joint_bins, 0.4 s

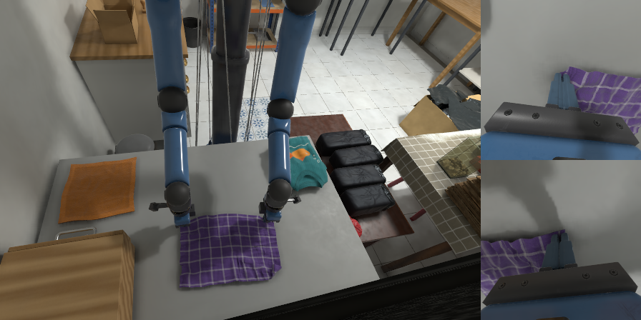R joints -13 31 47 0 -77 -93, 592 -101 14, 2 0 -100, -96 -26 -2, 5. L joints 0 18 68 0 -85 -84, 546 217 14, 2 1 -100, 99 10 2, 2. Torso joints 747. Base. Camera 921 42 900, -59 5 -81, -6 99 10

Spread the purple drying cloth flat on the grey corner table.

128 129 129 128 127 128 5 128 130 127 128 128 128 0 128 128 128 128
